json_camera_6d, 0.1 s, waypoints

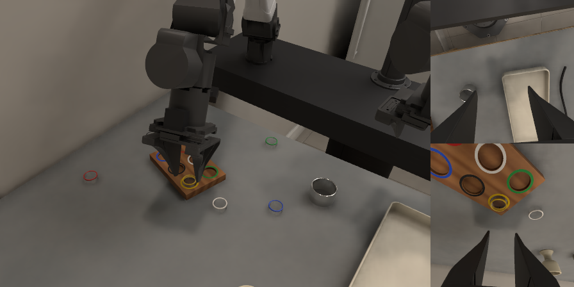R -45 48 591, -16 96 22, 94 22 -26, 37. L 317 -3 535, -4 78 62, 75 44 -50, 75. Camera 480, 1 -77 -64
{"right": {"position": [-0.045, 0.048, 0.591], "rotation": [0.300, -0.165, 0.940, 0.940, 0.221, -0.261], "gripper": 0.037}, "left": {"position": [0.317, -0.003, 0.535], "rotation": [0.663, -0.446, 0.601, 0.748, 0.436, -0.501], "gripper": 0.075}}

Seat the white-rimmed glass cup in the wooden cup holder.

{"right": {"position": [-0.040, 0.053, 0.580], "rotation": [0.272, -0.134, 0.953, 0.948, 0.206, -0.242], "gripper": 0.037}, "left": {"position": [0.317, -0.003, 0.534], "rotation": [0.661, -0.449, 0.601, 0.749, 0.434, -0.501], "gripper": 0.075}}
